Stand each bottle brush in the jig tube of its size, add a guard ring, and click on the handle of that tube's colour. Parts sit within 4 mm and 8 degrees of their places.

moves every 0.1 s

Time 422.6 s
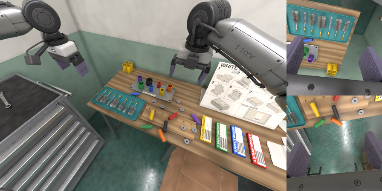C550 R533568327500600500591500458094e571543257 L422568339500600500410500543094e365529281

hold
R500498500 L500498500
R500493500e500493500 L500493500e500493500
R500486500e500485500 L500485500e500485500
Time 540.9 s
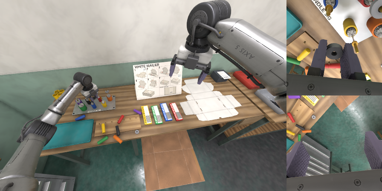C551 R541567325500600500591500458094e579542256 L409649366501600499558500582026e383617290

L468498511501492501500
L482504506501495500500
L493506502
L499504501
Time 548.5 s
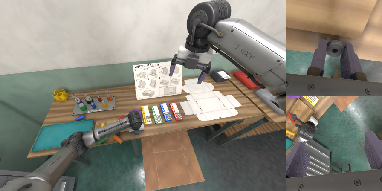C551 R541567325500600500591500458094e579542256 L489680317501600500598499517027e415644285

L482473515e488489508
L470477524e480486507
L461479530e475482508
L457480534e473480508
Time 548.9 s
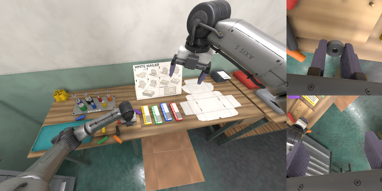C551 R541567325500600500591500458094e579542256 L475670328500600500598500517026e407638288

L456481536
L456481535
L455481535500500501500
L455481535
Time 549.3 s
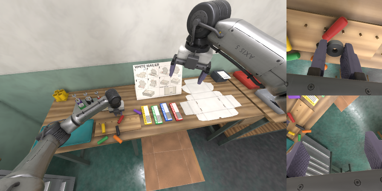C551 R541567325500600500591500458094e579542256 L458662342500600500599500517026e395628291

L456481535
L457481535
L456481535
L456482535500500500500
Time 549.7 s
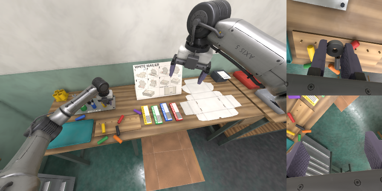C551 R541567325500600500591500458094e579542256 L436653359500600500599500517026e389618294

L458483533
L462485530
L472493522
L483502514
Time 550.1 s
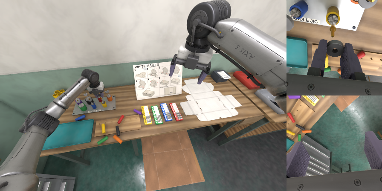C551 R541567326500600500591500458094e579542256 L422648370500600499598500517026e388611297

L493506506
L499505501
hold
L501501500
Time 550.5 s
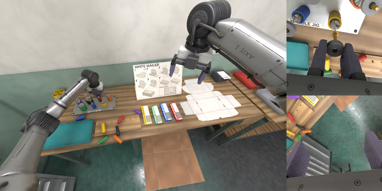C551 R541567325500600500591500458094e579542256 L420650372500600500598500517026e388611297

hold
hold
L500503500
L500505501499500500500
L500507500
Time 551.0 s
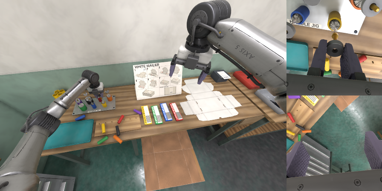C551 R541567325500600500591500458094e579542256 L420651372500600499599500517026e389612297

L500508500
L500510500
L500510500
L500510500
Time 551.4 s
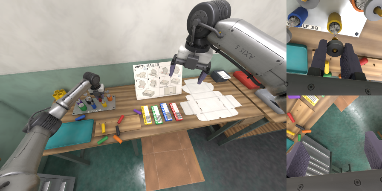C551 R541567325500600500591500458094e579542256 L420655372500600499598500517026e389613297

L500509500
L500507500
L500505500
hold
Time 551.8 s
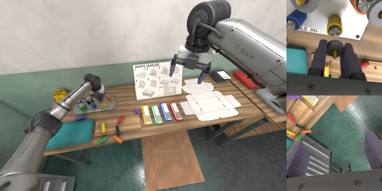C551 R541567325500600500591500458094e579542256 L420658372500600499598500517026e390614297

hold
hold
L500500500500500500511
hold
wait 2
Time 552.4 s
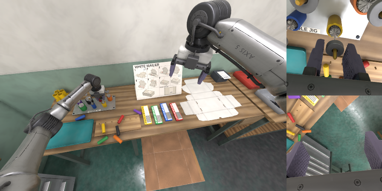C551 R541567325500600500591500458094e579542256 L420658372500600499599500517034e390614297

hold
hold
L500497500500500500506
L500492500
